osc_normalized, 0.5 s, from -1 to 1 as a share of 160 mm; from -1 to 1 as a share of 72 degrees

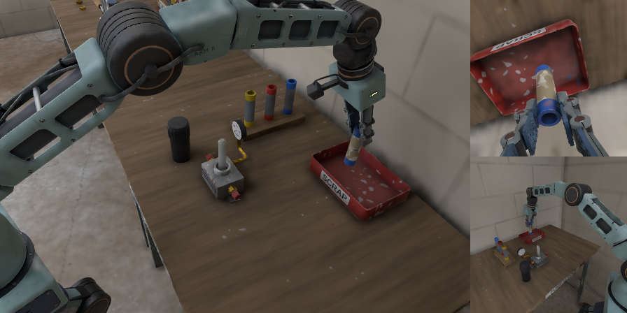R 733 -277 151, 32 -13 -94, 36 93 0, 26. Base. Camera 85 -510 662, 53 50 -68, 70 -72 2

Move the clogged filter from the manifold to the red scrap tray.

[0.006, -0.003, -0.320, -0.003, -0.003, -0.006, 0.80, 0.000, 0.000, 0.000]
